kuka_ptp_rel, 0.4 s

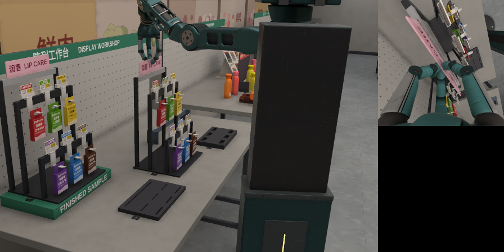R joints -51 79 44 -26 -92 -148, 511 455 433, 0 -6 -100, -98 -18 1, 0, tips 0 -7 151, 9 5 153, -6 3 152. Torso joints 803. Base. Camera -1119 249 700, 95 2 -32, 3 -100 3

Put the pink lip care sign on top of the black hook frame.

PTP_REL {A1 -0.09, A2 -0.11, A3 0.21, A4 -0.06, A5 -0.12, A6 0.02}
GRIP(0.4)
SET_thumb({thumb_x 0.0, thumb_y -4.4, thumb_z 1.4})
SET_index({index_x 5.9, index_y 3.4, index_z 3.3})
SET_middle({middle_x -5.8, middle_y 3.9, middle_z 4.7})
